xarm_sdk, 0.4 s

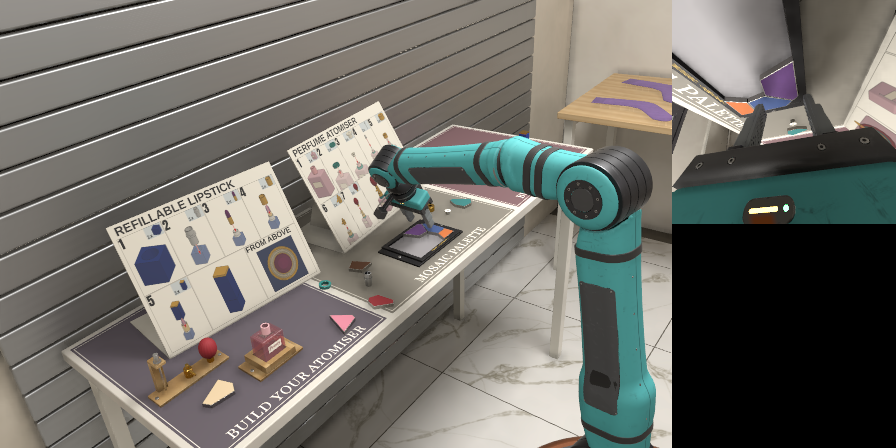R 610 -354 922, -11 -48 -87, 97 -23 0, 53. Camera 41 966 1701, 47 -75 -47, -87 -48 -10
arm.set_servo_cartesian([609.6, -354.4, 922.3, 180.0, 29.4, 76.5])
arm.set_gripper_position(407)

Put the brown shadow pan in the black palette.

arm.set_servo_cartesian([628.4, -309.6, 958.6, 163.3, 12.5, 61.0])
arm.set_gripper_position(584)
